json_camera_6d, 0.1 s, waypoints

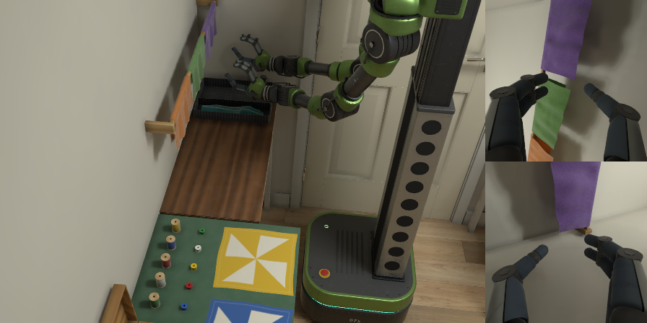R -11 -488 2401, -81 -56 -17, 51 -52 -69, 55, tips 0 -37 146, 12 36 146, -12 36 147. L -36 -356 2258, -79 -60 -13, -49 49 71, 55, tips 0 36 145, 12 -35 146, -12 -35 146. Base. Camera 1506, 0 -74 -68
{"right": {"position": [-0.011, -0.488, 2.401], "rotation": [-0.299, 0.643, -0.705, 0.506, -0.519, -0.689], "gripper": 0.055, "thumb": [0.000, -0.037, 0.146], "index": [0.012, 0.036, 0.146], "middle": [-0.012, 0.036, 0.147]}, "left": {"position": [-0.036, -0.356, 2.258], "rotation": [0.368, -0.626, 0.688, -0.494, 0.495, 0.715], "gripper": 0.055, "thumb": [0.000, 0.036, 0.145], "index": [0.012, -0.035, 0.146], "middle": [-0.012, -0.035, 0.146]}, "base": [0.000, 0.000, 0.000]}

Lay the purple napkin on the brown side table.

{"right": {"position": [-0.050, -0.504, 2.396], "rotation": [-0.298, 0.642, -0.706, 0.506, -0.521, -0.687], "gripper": 0.055, "thumb": [0.000, -0.036, 0.146], "index": [0.012, 0.035, 0.147], "middle": [-0.012, 0.036, 0.147]}, "left": {"position": [-0.075, -0.374, 2.253], "rotation": [0.368, -0.626, 0.688, -0.494, 0.495, 0.715], "gripper": 0.055, "thumb": [0.000, 0.036, 0.145], "index": [0.012, -0.035, 0.146], "middle": [-0.012, -0.035, 0.146]}, "base": [0.000, 0.000, 0.000]}
